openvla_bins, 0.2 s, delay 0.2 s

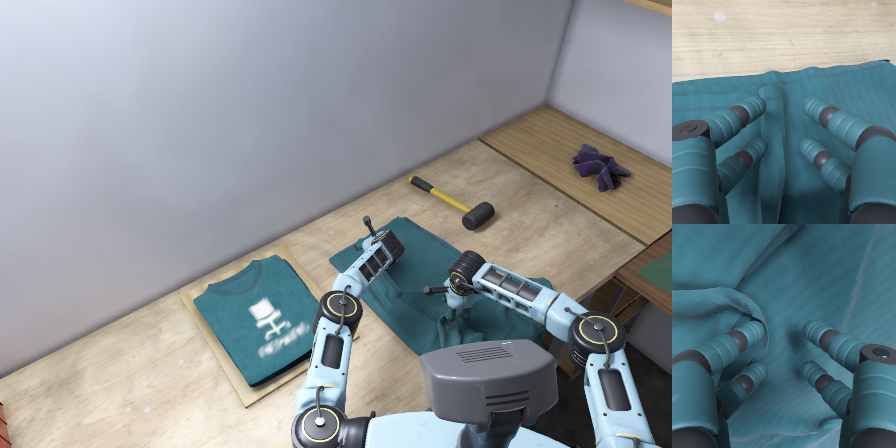R 311 219 1353, 5 52 85, -5 -85 52, 27, tips 18 -22 131, 19 22 131, -19 22 131, -19 -22 131. L 107 65 1517, -12 3 99, 89 -44 12, 26, tips 19 21 131, 19 -21 131, -19 -22 131, -19 21 131. Base. Camera 2049, -5 -71 -71

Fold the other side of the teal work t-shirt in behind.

130 125 121 124 142 146 65 128 128 128 128 128 128 128 128 128 128 128 128 130 127 121 119 125 126 62 128 128 128 128 128 128 128 128 128 128 128 128 128 128 128
